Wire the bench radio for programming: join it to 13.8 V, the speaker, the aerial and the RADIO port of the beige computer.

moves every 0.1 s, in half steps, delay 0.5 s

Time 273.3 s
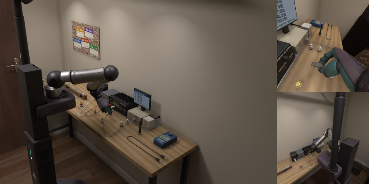C524 R453726667530593521554502416008t515533624i524556626m507556625r490543556l478542551e461629619

R555524533485506514500e499528534
R543518529
R533512523
R525504521
R519502515500500500500
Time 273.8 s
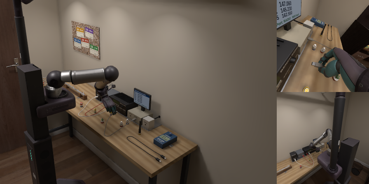C524 R462729672520598509550497413008t515533624i524556626m507556625r490543556l478542551e461632623

R515500513
R514500512
R514498512
R511498513
R507498508
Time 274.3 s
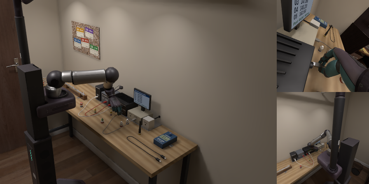C524 R471733678514599501548495412008t515533624i524556627m507556625r490543556l478542551e461636628

hold
hold
hold
R505498507t504529488i496483493m498487494
R508498514t504530487
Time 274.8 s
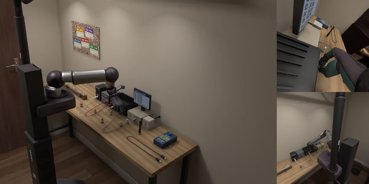C524 R474733681514599501548495413008t514533624i524556626m507556625r490543556l478542551e460636630

R512498520m499486493
R512498523
R512498523m499486493
R515494527
R517496528
R516498525
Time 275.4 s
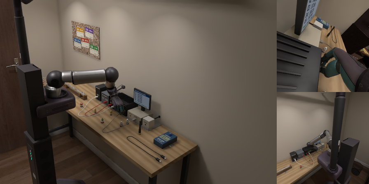C524 R474733682513599501548494412007t513534624i524556627m506557625r490543556l478542551e460636631

R516500520
R513502514
R513500514
hold
hold
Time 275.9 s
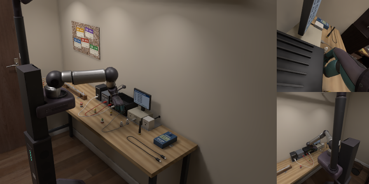C524 R475733683513599500547494412007t512535624i524557627m505557626r490543556l478542551e460637634

R506500506
R501500498
R497500494
R496500491
R495500493
hold
